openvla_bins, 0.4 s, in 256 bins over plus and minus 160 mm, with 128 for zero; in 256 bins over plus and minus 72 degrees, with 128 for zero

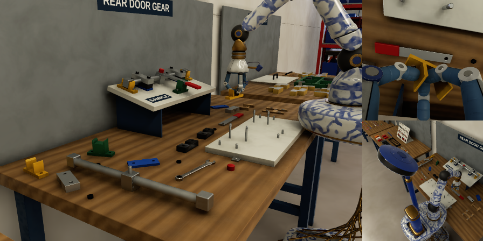R 241 -119 1364, -1 96 27, -80 15 -59, 2, tips 0 -13 132, 6 5 131, -5 5 132. Base. Camera 376, 0 -96 -26

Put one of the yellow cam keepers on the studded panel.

144 129 122 127 93 118 0 128 128 128 128 128 128 128 128 128 128 128 128
